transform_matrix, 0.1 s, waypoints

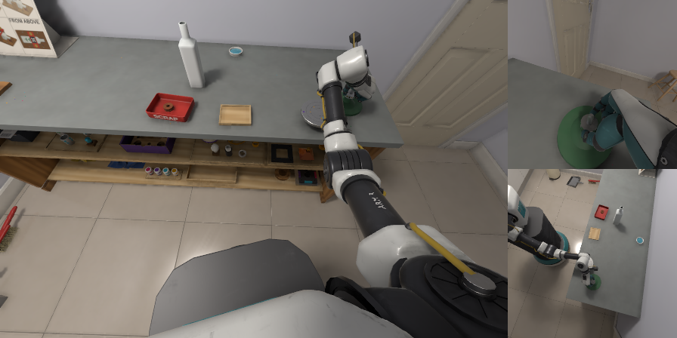R 640 -550 58, 43 -12 -89, -27 -96 0, 18, tips 16 24 124, 16 69 125, 7 45 63, -10 43 56, -22 42 51. Base. Camera 141 -22 512, 48 -14 -87, -23 -97 3
matrix: 0.859 -0.271 0.435 0.640 -0.243 -0.963 -0.120 -0.550 0.451 -0.002 -0.893 0.058; gripper: 0.018; thumb: 0.016 0.024 0.124; index: 0.016 0.069 0.125; middle: 0.007 0.045 0.063; ring: -0.010 0.043 0.056; little: -0.022 0.042 0.051
base: 0.000 0.000 0.000

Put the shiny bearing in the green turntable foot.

matrix: 0.860 -0.266 0.436 0.640 -0.238 -0.964 -0.119 -0.550 0.452 -0.002 -0.892 0.059; gripper: 0.004; thumb: 0.015 0.024 0.124; index: 0.016 0.068 0.125; middle: 0.007 0.044 0.063; ring: -0.010 0.042 0.057; little: -0.021 0.040 0.052
